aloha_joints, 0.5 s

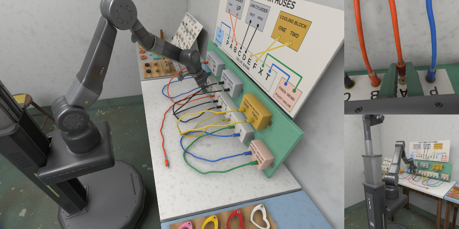R joints -16 47 76 -17 35 35, 718 80 870, 43 -6 -90, 13 99 0, 12. Torso joints 380. Base. Camera 278 -635 1439, 24 70 -68, 94 -33 0
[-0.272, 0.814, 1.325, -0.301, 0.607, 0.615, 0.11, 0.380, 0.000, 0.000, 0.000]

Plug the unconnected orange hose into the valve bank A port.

[-0.264, 0.835, 1.281, -0.295, 0.621, 0.600, 0.00, 0.380, 0.000, 0.000, 0.000]
